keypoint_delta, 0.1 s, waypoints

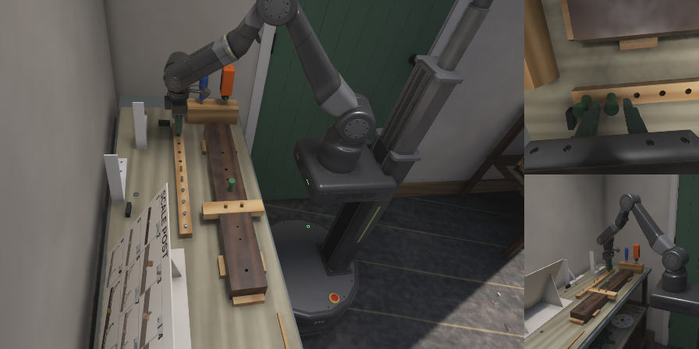R -158 793 1010, 0 100 0, 21 0 -98, 34. Base. Camera 871, 12 69 71, 99 -17 0

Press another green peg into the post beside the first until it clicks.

R500500501508500465493500532 B500500500
